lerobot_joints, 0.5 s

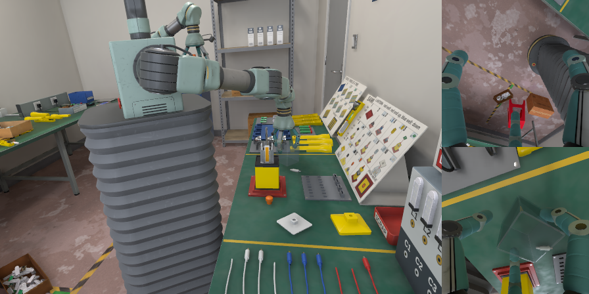R joints 78 -10 -106 42 -113 85 -74, 570 75 66, 0 0 -100, 22 -98 0, 81, tips 0 -46 147, 44 24 147, -44 24 147. L joints 150 82 -115 116 -136 158 -91, 304 451 432, 0 0 -100, 50 -87 0, 142, tips 0 82 147, 71 -41 147, -71 -41 147. Torso joints 431. Base. Camera -35 -911 532, 28 89 -37, 94 -33 -8
{"right_j1.pos": 77.5, "right_j2.pos": -10.4, "right_j3.pos": -106.1, "right_j4.pos": 41.7, "right_j5.pos": -112.8, "right_j6.pos": 84.8, "right_j7.pos": -73.8, "right_grip.pos": 57, "right_thumb_x.pos": 0.0, "right_thumb_y.pos": -46.1, "right_thumb_z.pos": 146.7, "right_index_x.pos": 43.9, "right_index_y.pos": 23.8, "right_index_z.pos": 146.5, "right_middle_x.pos": -43.9, "right_middle_y.pos": 24.0, "right_middle_z.pos": 146.6, "left_j1.pos": 150.0, "left_j2.pos": 82.2, "left_j3.pos": -115.4, "left_j4.pos": 116.3, "left_j5.pos": -136.1, "left_j6.pos": 158.4, "left_j7.pos": -91.2, "left_grip.pos": 100, "left_thumb_x.pos": 0.0, "left_thumb_y.pos": 82.0, "left_thumb_z.pos": 146.6, "left_index_x.pos": 71.1, "left_index_y.pos": -41.0, "left_index_z.pos": 146.5, "left_middle_x.pos": -71.1, "left_middle_y.pos": -41.0, "left_middle_z.pos": 146.5, "t1.pos": 430.9, "forward.pos": 0.0, "left.pos": 0.0, "turn_left.pos": 0.0}

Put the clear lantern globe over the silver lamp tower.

{"right_j1.pos": 79.4, "right_j2.pos": -9.0, "right_j3.pos": -105.9, "right_j4.pos": 45.2, "right_j5.pos": -112.7, "right_j6.pos": 85.9, "right_j7.pos": -72.4, "right_grip.pos": 46, "right_thumb_x.pos": 0.0, "right_thumb_y.pos": -45.6, "right_thumb_z.pos": 147.0, "right_index_x.pos": 26.4, "right_index_y.pos": 22.1, "right_index_z.pos": 144.7, "right_middle_x.pos": -26.4, "right_middle_y.pos": 22.0, "right_middle_z.pos": 144.7, "left_j1.pos": 150.0, "left_j2.pos": 82.2, "left_j3.pos": -115.4, "left_j4.pos": 116.4, "left_j5.pos": -136.1, "left_j6.pos": 158.4, "left_j7.pos": -91.2, "left_grip.pos": 100, "left_thumb_x.pos": 0.0, "left_thumb_y.pos": 82.0, "left_thumb_z.pos": 146.6, "left_index_x.pos": 71.1, "left_index_y.pos": -41.0, "left_index_z.pos": 146.5, "left_middle_x.pos": -71.1, "left_middle_y.pos": -41.0, "left_middle_z.pos": 146.5, "t1.pos": 430.9, "forward.pos": 0.1, "left.pos": 0.1, "turn_left.pos": 0.0}
